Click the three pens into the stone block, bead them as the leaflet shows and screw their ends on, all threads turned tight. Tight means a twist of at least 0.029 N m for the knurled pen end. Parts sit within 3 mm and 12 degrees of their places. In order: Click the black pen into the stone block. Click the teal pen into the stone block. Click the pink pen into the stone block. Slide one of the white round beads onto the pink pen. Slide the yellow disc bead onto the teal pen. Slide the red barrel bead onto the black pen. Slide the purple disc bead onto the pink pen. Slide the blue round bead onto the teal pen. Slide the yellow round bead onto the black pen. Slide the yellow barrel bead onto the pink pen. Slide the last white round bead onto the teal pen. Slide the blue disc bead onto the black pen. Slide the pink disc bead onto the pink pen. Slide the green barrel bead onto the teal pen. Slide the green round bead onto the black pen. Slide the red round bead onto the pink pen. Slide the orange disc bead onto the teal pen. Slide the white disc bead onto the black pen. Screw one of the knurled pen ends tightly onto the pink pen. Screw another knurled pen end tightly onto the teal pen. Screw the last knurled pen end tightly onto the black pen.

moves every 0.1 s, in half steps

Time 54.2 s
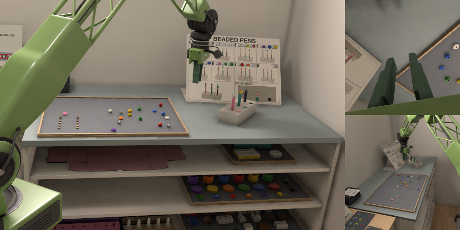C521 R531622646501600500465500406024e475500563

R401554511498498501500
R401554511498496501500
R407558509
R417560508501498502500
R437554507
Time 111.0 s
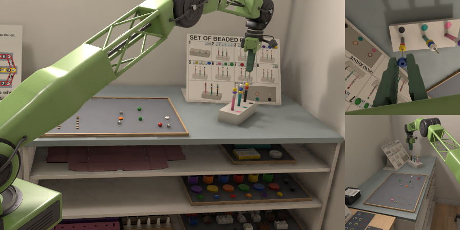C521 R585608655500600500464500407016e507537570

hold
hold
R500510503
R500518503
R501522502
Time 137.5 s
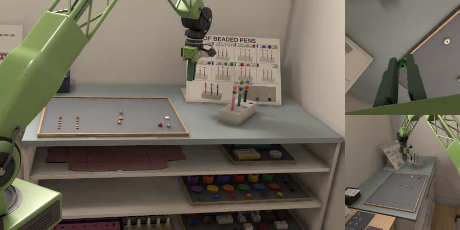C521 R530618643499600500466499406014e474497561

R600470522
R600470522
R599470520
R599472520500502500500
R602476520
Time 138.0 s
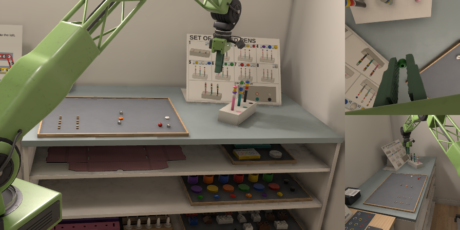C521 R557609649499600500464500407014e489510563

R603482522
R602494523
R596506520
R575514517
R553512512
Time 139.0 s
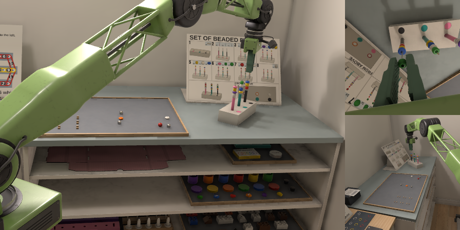C521 R585609655500600500464500407014e507537570

R498508501
R500518503
R501526502
R500526500
R500528500
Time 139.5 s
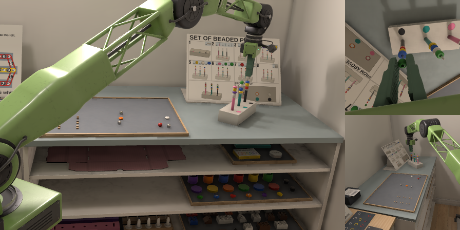C521 R585614655500600500464500407014e508538571

R500532500
R500524500
hold
hold
hold
R500498500501500502509
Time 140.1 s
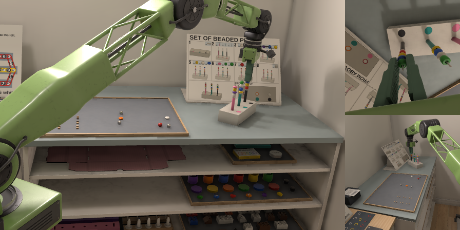C521 R585618655500600500464500407014e508539571

hold
R500500500500500500500
hold
R500488500
R502466499
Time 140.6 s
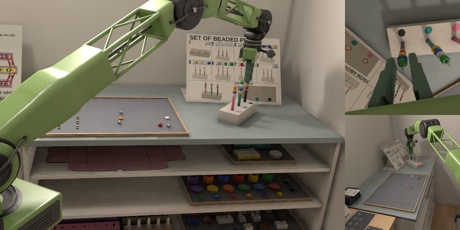C521 R585617655500600500464500407023e508539571

R492446494
R474434482
R453444467
R434470454
R422496446
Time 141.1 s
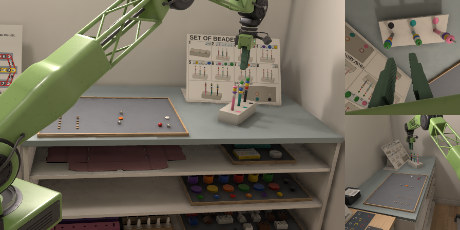C521 R577605649500600500464500407023e500521564

R416506443
R415512438
R415520438500502500500
R418528441
R419536443498502501500
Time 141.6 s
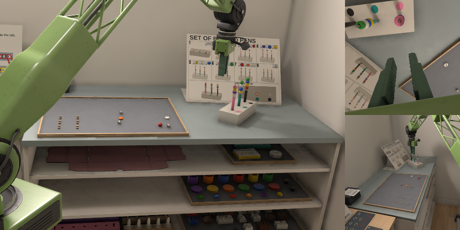C521 R554609633501600501463501407023e485498553

R420542444
R420542444498502501500
R420542444
R420542444498502501500
R420542444500504500500
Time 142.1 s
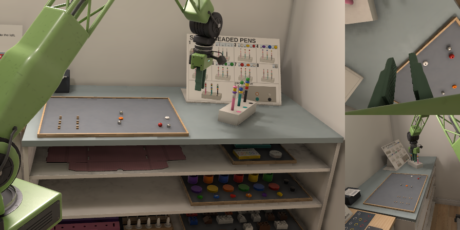C521 R533621618500600500462500408023e475487547

R420542444
R420544444
R422544446498502501500
R423546445
R427552449
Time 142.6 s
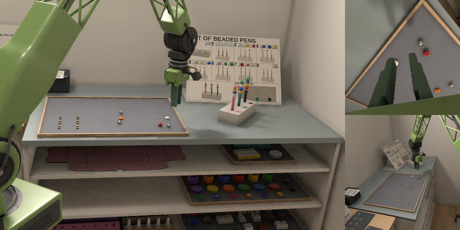C521 R512633603501600500460500409023e467481543

R439554457
R457544468
R473530481
R488514492
R496504498
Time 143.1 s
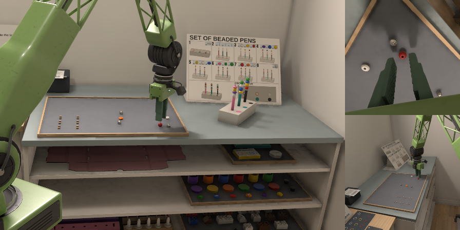C521 R502643596500600500460500409023e466482545

R500500500501502502500
hold
hold
R500514500
R500526500
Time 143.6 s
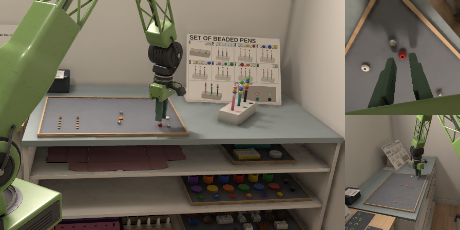C521 R501643596500600501459501409023e466482546

R501532502
R500526500499500498500
R500518500
R500510500
hold
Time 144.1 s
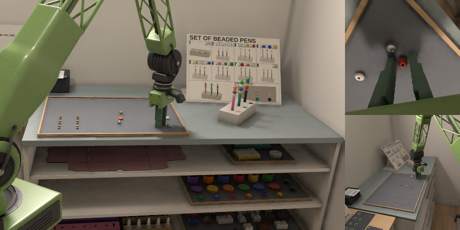C521 R502649596500600500459500409023e468486549

hold
R500500500500500500489
hold
hold
hold
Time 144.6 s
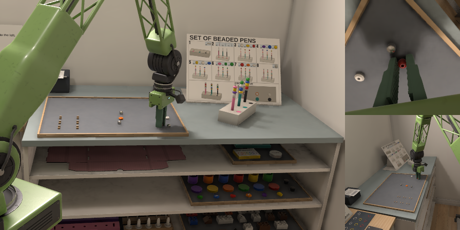C521 R502650596500600500459500409014e469486550

R500496500
R500476500
R504450502
R515424508
R533412517
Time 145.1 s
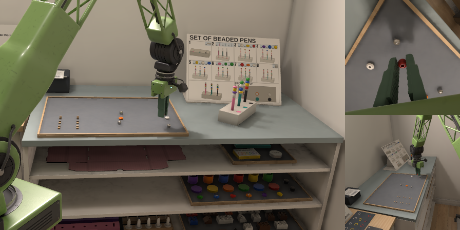C521 R504637597500600500459500409014e465481544

R556420525
R577434534498498501500
R588448541
R589452542
R592454542
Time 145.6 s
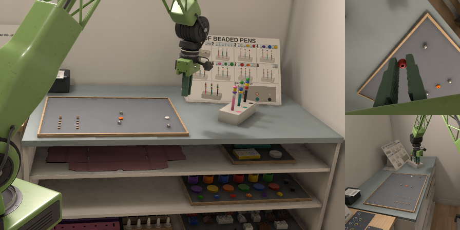C521 R525621607500600499460499408014e470480540

R592454542502498499500
R592454542
R592454542
R593458544
R593466544
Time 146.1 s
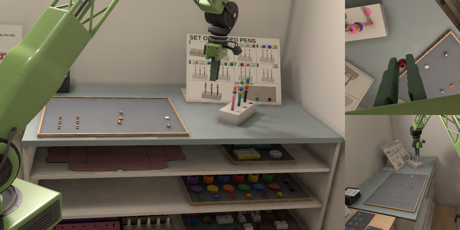C521 R549609618500600500461500408014e480488543

R596482544
R592496542500498500500
R575508535
R552512524
R525508513
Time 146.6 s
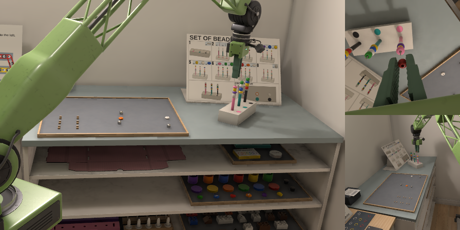C521 R568608627499600499461499408014e493502550

R507504505
R500500500
hold
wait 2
R500508500
R502518499
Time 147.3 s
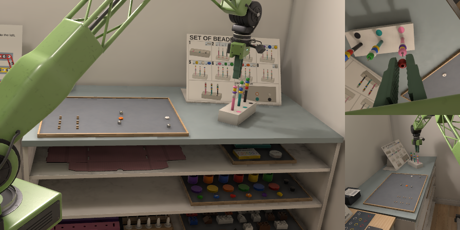C521 R569609627500600500461500408014e494503550

R502522499
R500518500
R500520500
R500524500
R500518500
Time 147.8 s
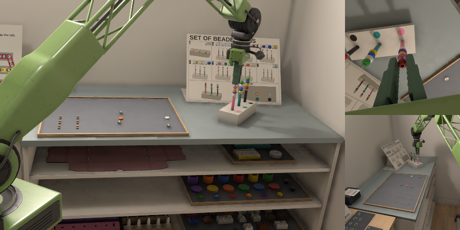C521 R569615627500600500461500408014e495505551

hold
hold
R500500500502500499510
hold
R500500500500500500500
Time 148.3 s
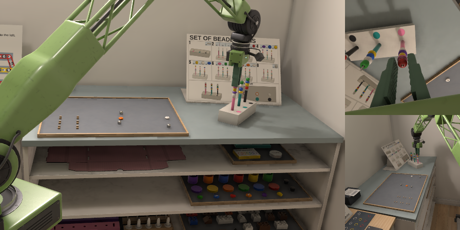C521 R569616627500600500461500408024e495504551

hold
R500498500
R500478500
R496456498
R472446495
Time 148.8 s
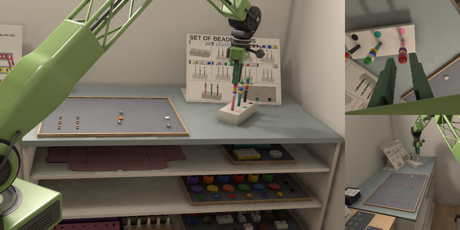C521 R569611627500600500461500408024e494503551

R444450490
R418474484
R405500479
R401522480
R401530483
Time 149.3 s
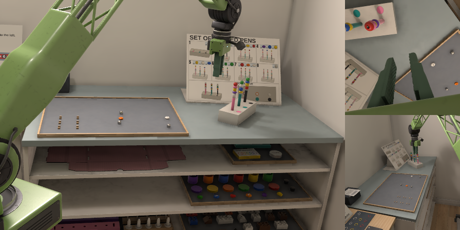C521 R548607623500600500461500408024e480490546

R402536481500502500500
R401536480
R401534480
R402534481
R402534481498502501500
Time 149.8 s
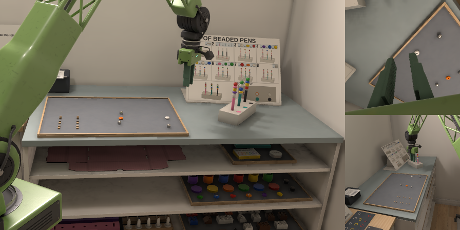C521 R521617618501600500461501408024e467482544

R402536481
R402536481
R402534479
R401534480
R402536481
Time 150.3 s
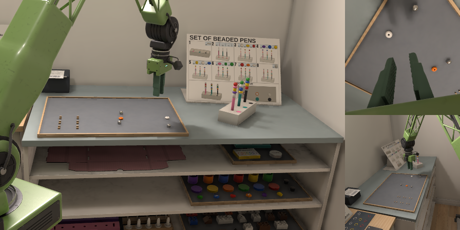C521 R498625613501600500460500409024e455477546

R402536481
R405538482501502502500
R411544482
R420550484
R440546488
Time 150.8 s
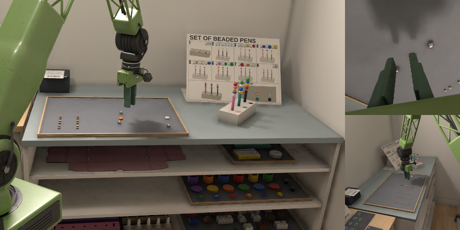C521 R471638608500600500459501409024e445477551

R459534493
R480518496
hold
hold
hold
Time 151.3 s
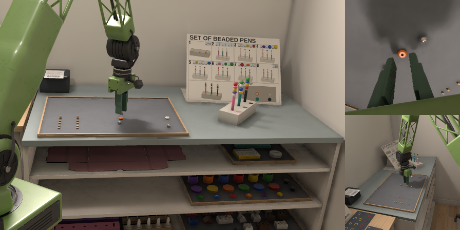C521 R465642607500600500459500409024e443479554

R500514500
R502528499
R502532499
R500526500
R500518500
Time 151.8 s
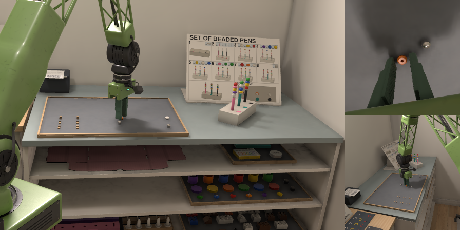C521 R466648606500600500459500409024e445482557

R501512502
hold
hold
hold
R500500500500500500489
hold
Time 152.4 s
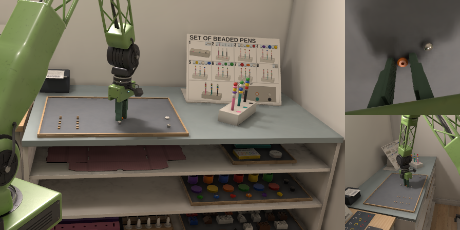C521 R466650607500600500459500409024e446483558

hold
hold
R500488500
R500466500
R507440502
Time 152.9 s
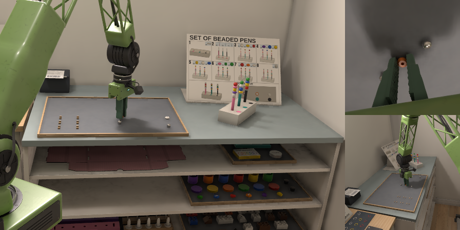C521 R466646607500600500459500409016e445481556

R524422506
R546422513
R572436522
R587454528498498501500
R594462530
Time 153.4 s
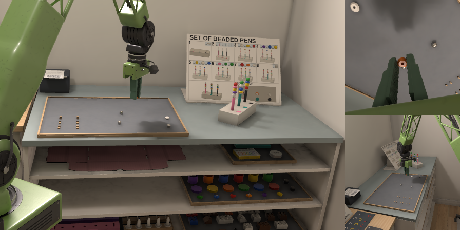C521 R480629611500600500459500409016e448475546

R596466531
R597470530
R597470530500498497500
R597468530
R597468530
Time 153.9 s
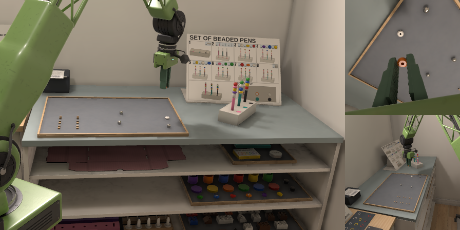C521 R505620619500600500460500408016e460479546

R597470530500498500500
R597468530
R597470530
R596468531
R596470531
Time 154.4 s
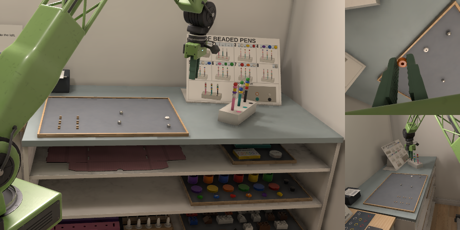C521 R531611627499600499461499408016e472487549

R597472530502498499500
R599476529
R600484530
R600496533
R600506533
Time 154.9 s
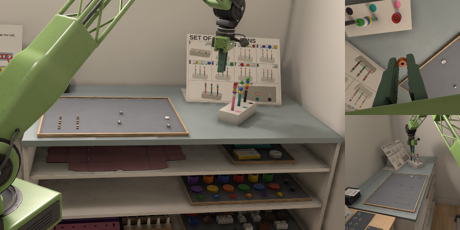C521 R558606635500600500462500407016e487500554

R597512530
R585514525
R562512520
R535506513
R515504505
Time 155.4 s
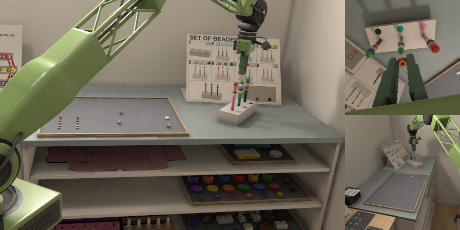C521 R577608641500600500462500407016e500516560

hold
hold
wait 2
R500508500
R502516499
R502520499
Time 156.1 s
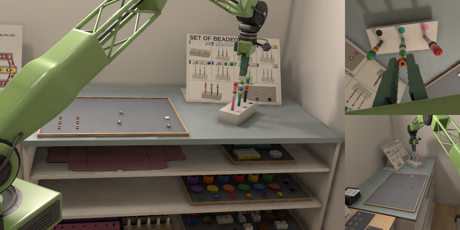C521 R577610641500600500462500407016e500517560

R500518500
R500518500
R500520500
R500514500
hold
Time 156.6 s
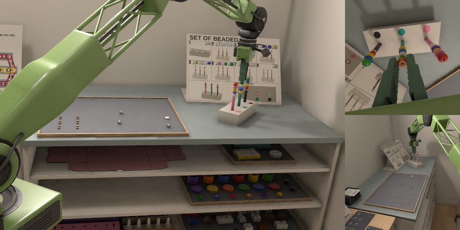C521 R577615641500600500462500407016e501518560

hold
hold
R500500500500500500508
hold
hold
